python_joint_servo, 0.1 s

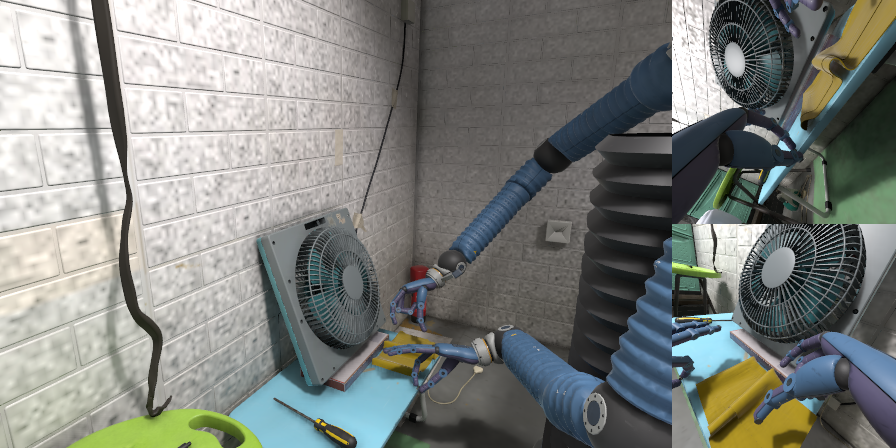R joints 60 48 -102 89 -122 -8 -139, 628 -164 352, -7 59 -81, 90 39 20, 46, tips 15 -2 143, 15 84 142, 7 35 81, -9 32 71. L joints 20 11 -70 82 -57 -91 83, 521 3 282, 40 48 -78, -85 -13 -51, 58, tips 23 -44 146, 23 -64 143, 4 -170 120, -17 -160 115. Torso joints 229. Camera 249 860 915, 51 -83 -24, -86 -52 -1
right.servo_j([1.046, 0.841, -1.788, 1.547, -2.136, -0.139, -2.428])
right.gripper.move(0.046)
right.move_thumb(0.015, -0.002, 0.143)
right.move_index(0.015, 0.084, 0.142)
right.move_middle(0.007, 0.035, 0.081)
right.move_ring(-0.009, 0.032, 0.071)
left.servo_j([0.345, 0.196, -1.219, 1.437, -0.989, -1.581, 1.450])
left.gripper.move(0.058)
left.move_thumb(0.023, -0.044, 0.146)
left.move_index(0.023, -0.064, 0.143)
left.move_middle(0.004, -0.170, 0.120)
left.move_ring(-0.017, -0.160, 0.115)
torso.move(0.229)

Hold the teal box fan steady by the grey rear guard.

right.move_middle(0.007, 0.034, 0.081)
right.move_ring(-0.009, 0.032, 0.070)
left.servo_j([0.345, 0.195, -1.219, 1.437, -0.989, -1.581, 1.449])
left.move_index(0.023, -0.063, 0.143)
